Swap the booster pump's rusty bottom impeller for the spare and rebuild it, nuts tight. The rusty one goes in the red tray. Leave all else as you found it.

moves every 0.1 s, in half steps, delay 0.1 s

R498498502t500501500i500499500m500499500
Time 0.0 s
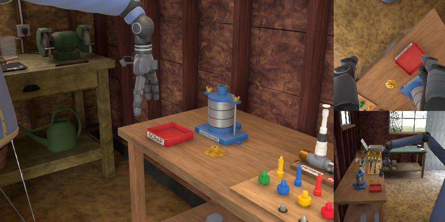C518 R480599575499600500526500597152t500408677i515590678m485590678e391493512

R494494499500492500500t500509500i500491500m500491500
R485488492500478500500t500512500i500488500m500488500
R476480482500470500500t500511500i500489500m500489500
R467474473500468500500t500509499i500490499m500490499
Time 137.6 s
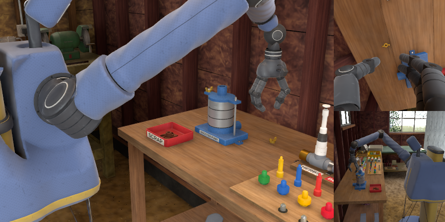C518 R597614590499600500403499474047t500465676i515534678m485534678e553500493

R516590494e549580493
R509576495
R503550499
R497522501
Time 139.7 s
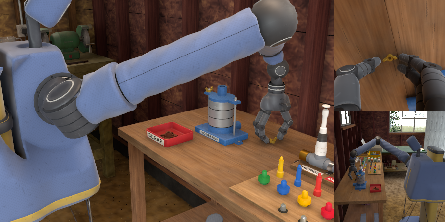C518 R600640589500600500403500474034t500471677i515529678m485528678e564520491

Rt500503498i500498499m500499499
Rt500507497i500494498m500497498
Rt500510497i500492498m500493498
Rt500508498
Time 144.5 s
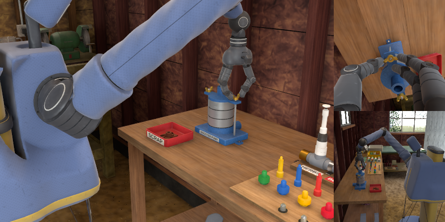C518 R564597594500600500403500474025t500475676i515528678m485517676e544489487

R497496486t500497500i500503500m500504500
R494494478t500496500i500504500m500505500
R487494470t500492500i500506500m500512501
R477494468i500503500m500512502
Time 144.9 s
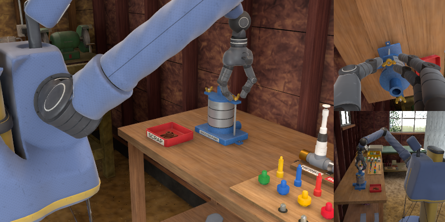C518 R564597590500600500403500474033t500471676i515532678m485521676e544489484

R464496472m500510502
R457498479e495498476
R451498492
R449496506m500502500
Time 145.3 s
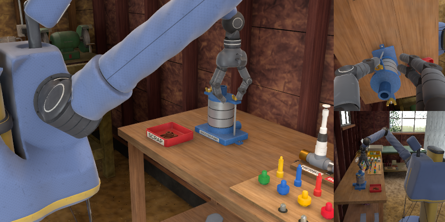C518 R556597584500600500403500474046t500465676i515534678m485532678e543489477

R458496526
R474498541
R495498548
R518498545500500500500e505498544
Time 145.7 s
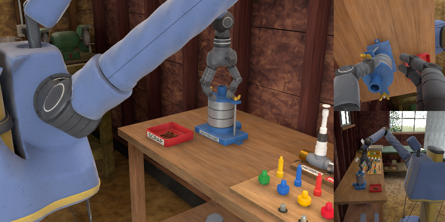C518 R549596590500600500403500474046t500465676i515534678m485534678e543488481

R536500527t500499501e505502528
R545498506t500498501e507508505
R543498481t500497501e507512483
R529498462t500496501e505510467
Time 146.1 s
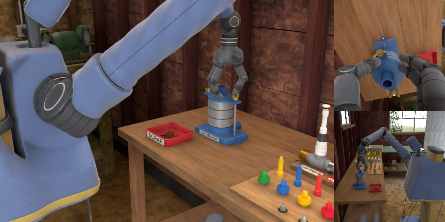C518 R558597594500600500403500474045t500467676i515534678m485534678e543487487

R507498453e502508455
R485496454
R462496466
R450498485
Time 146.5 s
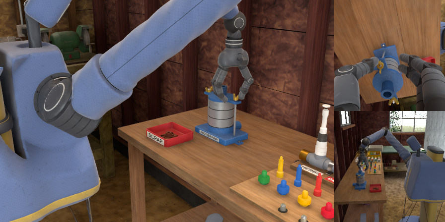C518 R558597585500600501403500474050t500461677i515534678m485534678e543489478

R450498511t500503499
R460498533t500504499
R479498548t500504499e501494544
R500498550e501496548
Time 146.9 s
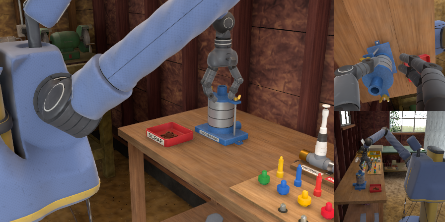C518 R550597588500600500403500474048t500464677i515534678m485534678e543488479

R525498539t500501500e506502537
R541500522
R546498498t500498501
R540498478t500497501
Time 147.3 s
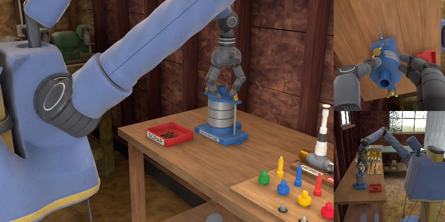C518 R557597595500600500403500474043t500468676i515534678m485534678e544488487

R522498459t500496501
R502498451t500496500
R478496456t500498500e495502456
R459496469e493498471
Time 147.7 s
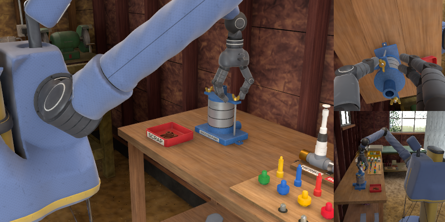C518 R560597586500600500403500474049t500462677i515534678m485534678e544489480

R449498493e497496492
R452498516t500503499e501498513
R464498537e503496534
R484498548t500504499
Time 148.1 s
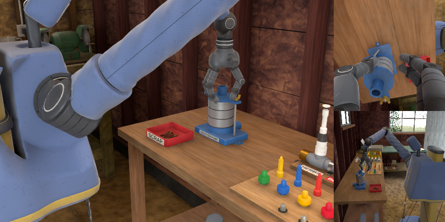C518 R550597587500600500403500474048t500463676i515534678m485534678e542487480

R508498547t500503500
R528500536
R534498517t500499501
R531498504t500497501
